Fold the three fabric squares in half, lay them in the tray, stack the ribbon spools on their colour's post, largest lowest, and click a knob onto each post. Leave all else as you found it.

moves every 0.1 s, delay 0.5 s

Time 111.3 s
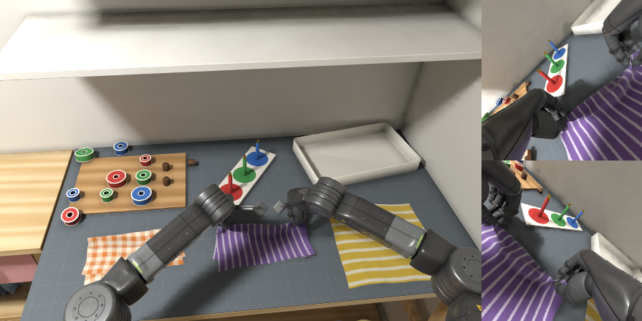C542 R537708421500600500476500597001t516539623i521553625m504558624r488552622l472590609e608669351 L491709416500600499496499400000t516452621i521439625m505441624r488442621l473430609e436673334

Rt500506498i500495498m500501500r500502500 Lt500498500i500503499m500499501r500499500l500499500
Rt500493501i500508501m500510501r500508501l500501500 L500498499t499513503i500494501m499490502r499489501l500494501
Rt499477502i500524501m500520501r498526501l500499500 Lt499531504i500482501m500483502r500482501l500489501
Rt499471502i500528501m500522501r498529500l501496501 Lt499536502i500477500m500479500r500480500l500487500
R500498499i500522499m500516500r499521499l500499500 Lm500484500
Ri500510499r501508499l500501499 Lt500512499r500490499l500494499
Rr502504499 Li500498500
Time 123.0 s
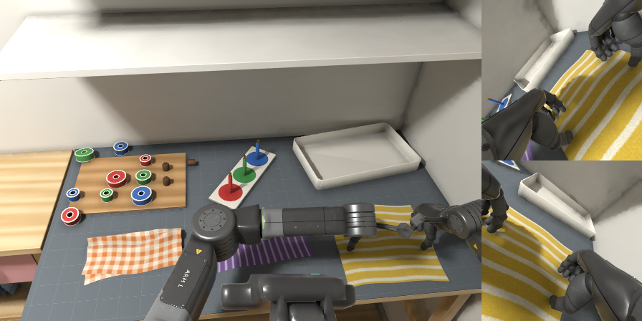C542 R619710410500600501500499600044t515513624i521573625m504571626r488564622l472568609e639674310 L573710407500600501476501403041t515479625i521426626m504420625r488436622l472434609e487669379

Rt501517498i500493499m501494499r500499500l500499500 Lt501492499r500505500l501505500
Rt501514497i500493499m500494499r500496500l500496500 L499502501i500499500r500505500l500505500
Rt501510498i500494499m500494499r500495500l500495500 Lr500505500l500505500
Rt501508498i500495499m500495499r500495500l501495500 Li500501500m500501500r500486500l498491501
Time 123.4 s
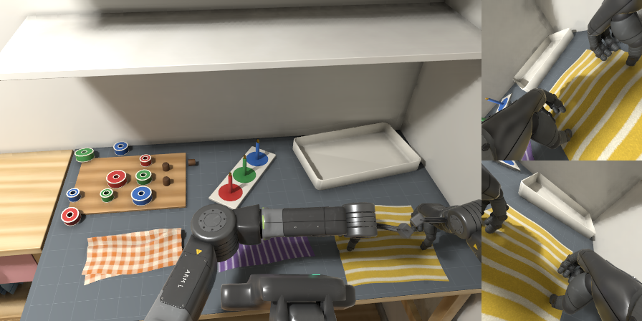C542 R619710409500600501500499600039t515516624i521570625m504570625r488565622l472567609e639674310 L573710406500600500475500403037t514476625i521427625m504419625r488442622l472441609e487669379

R499502499t500505499i500495499m500496499r500496500l501496500 Lt501489497i500504500m500503500r500480500l500479500
Rm500497500r500497500l500497500 Lt502483495i499507499m500504499
Rt500503500i500496500m500497500r500498500l500497500 Lt502485496i499507499m500504500l502490499
Rm500497500r500498500 Lm500503500r500499500
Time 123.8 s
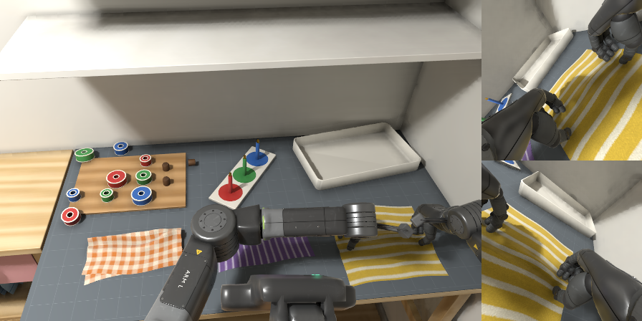C542 R619711410500600500500500600014t516533622i521562624m504562624r488562622l472564609e639674310 L573710406500600500475500403036t514474625i521426625m504419625r488449622l472447609e487669379

R499502498t500503500i500496500m500496500r500497500l500498500 Li500504499m500503500l500501500
Rt500503499i500495499r500497500l500497500 L498502498t500498500i500502500m500504500r500502500
Rt500504499m500496499r500497500 Li500502500l500502500
Ri500496499m500495499l500497500
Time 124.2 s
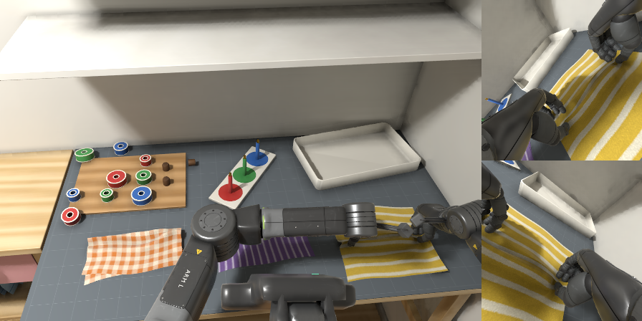C542 R619711410500600501500499600006t516537621i521558623m504559624r488558622l472559609e639674310 L573711407500600500476500403017t516459621i521431625m504422625r487429622l472427609e487669379

Rt500504499r500498500 Lt500498500i500502500m500505500r500501500l500502500
Rt500505499r500498500 Lr500501500
Ri499496499m500496499l500499500 Lm500506499r500501500
Rr500498500l500499500 Lt500498499i500501499r500502500l500501500
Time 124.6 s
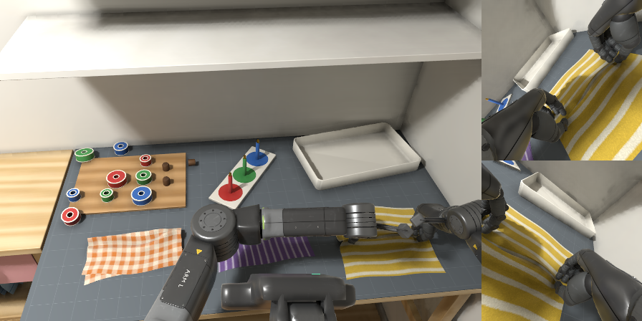C542 R619711410500600501500499600002t516539621i521555624m504557624r488554622l472556609e639674310 L573711407500600501475501403011t517455621i520436624m504422625r488431622l472428609e487669379

Rt500506498i500495499m500495499l500498500 Lm500506499
Ri500495499 L499502498i500501500l500501500
Rr500499500
R499502498t500507498i500494498m501495499r500499500l500499500 L499503498
Rr500499500
Rr500499500 L499502498
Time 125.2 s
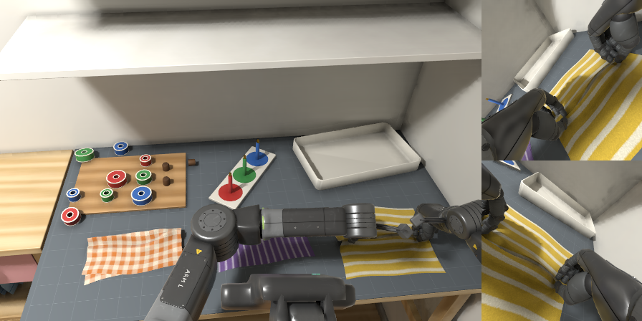C542 R619711410500600501500499600000t516539622i521554624m504555625r488551622l472553609e639674310 L573711407500600501476501403006t517452620i520438623m504425624r488433622l472431609e487669379

Rt500508497r500499500l501499500
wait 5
R499501498
R499500498 L499500497
R499498498 L499499497
R499496498t500508498 L499497497
R499494498 L499495497i500501500r500501500l500501500
R499493498i499494498m500496498r500499500 L499493498m500502500
R498493498t500508497m500495498l500499500 L499493499t499499500
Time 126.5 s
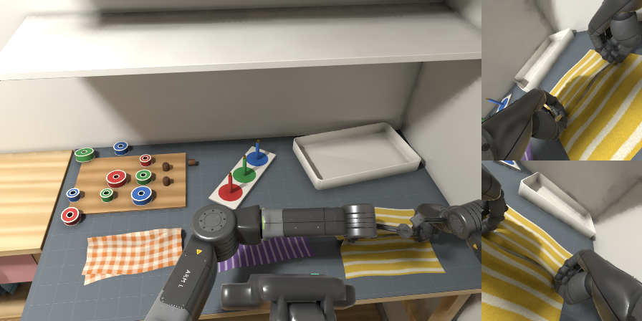C542 R619710410500600501500499600000t516539622i521554624m505553625r488549622l473551609e639674310 L573711407500600501476501403005t517452620i520439624m504426624r488433622l472431609e487669379

R498493498i499493498 L499493499
R499493499 L500493499i500501500m500501500r500501500l501501500
R499493499t500509497r500499500 L500493499t500498500
R499494499 L499494499i500502499m500501500r500501500l500501500
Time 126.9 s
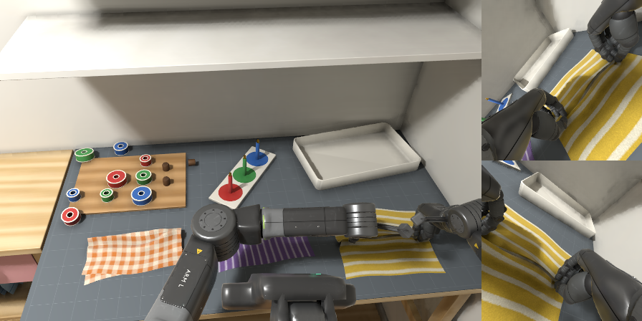C542 R619709409500600500500500600000t516540623i521554625m505553625r488549622l473551609e639674310 L573710406500600500476500403003t517452620i520439624m504429624r488434622l472432609e487669379

R499495499l500499500 L498495499t499508504i501501501m500503501r500505500l500505500
Ri500493498m500496499 Lt499508504r500505500l500505500
Lt499505503m500503501r500505500l500506500
Rm500495498 Lt500500501i500503500m500504500r500505500l500506500
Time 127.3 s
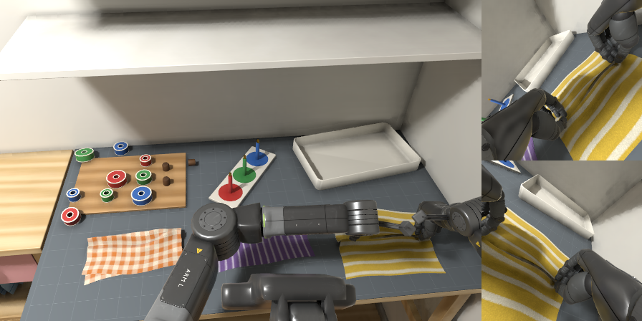C542 R619707409500600500500500600000t516539623i521553625m504552625r488548622l473550609e639673310 L573707406500600500476500403002t516452620i520439624m504430624r488435622l473433609e487668379

Rt500511496i499493497 L499499499i500504500m500505500r500505500l500506500
Li500504500m500505500r500506500l500506500
Lt500508500i500498500m500504500r500496500l500497500
Lt500515500i500491500m500497500r500489500l500490500
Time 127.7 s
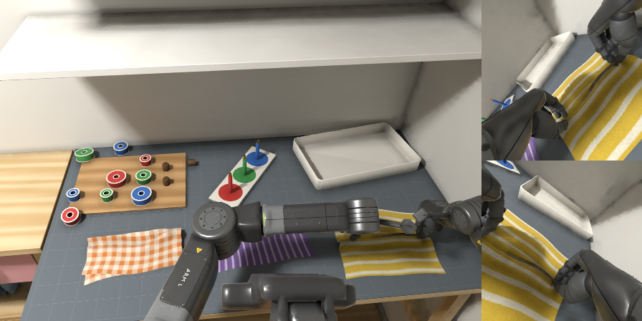C542 R619706409500600500500500600000t516539623i521552625m504551625r488547622l473549610e639672310 L573706406500600500476500403007t515459624i521440625m504433625r488440622l472438609e487667379

L499498500t500519500i500485500m500490500r500483500l500485500
Lt500519500i500483500m500485500r500483500l501486500
L498498501t500518500i500483500m500483500l499483500
R499498499 L498499501500499500500t500517500i500484500m500483500r500484500l500482500
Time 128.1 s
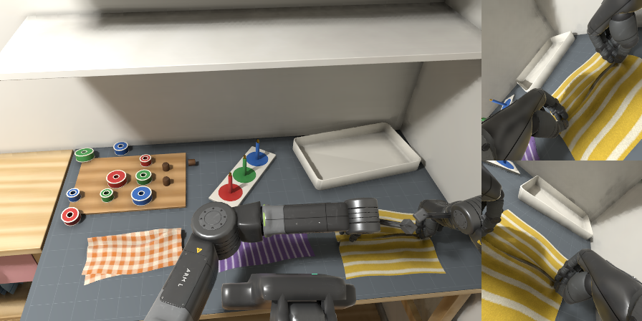C542 R619706409500600500500500600000t516539623i521552625m504550625r488547622l473549609e639672310 L573706406500600500476500403003t515459624i521443625m504439625r488445622l472444610e487667379

L498498501
L499498500
L499498500l501498499
L499498501500499500500
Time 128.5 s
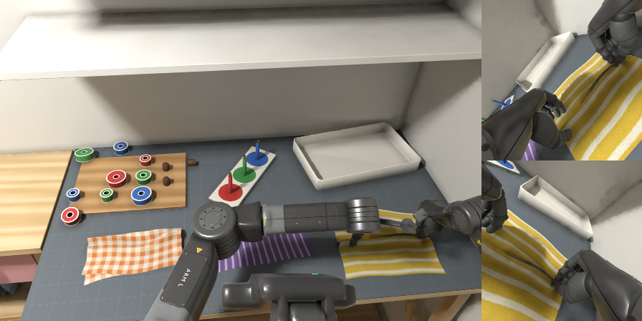C542 R619706409500600500500500600000t516539623i521552625m504550625r488547622l473549609e639672310 L573706406500600500475500403044t515482625i521423625m504424625r487425622l472424610e487667379

hold
hold
L499498500
L498498501
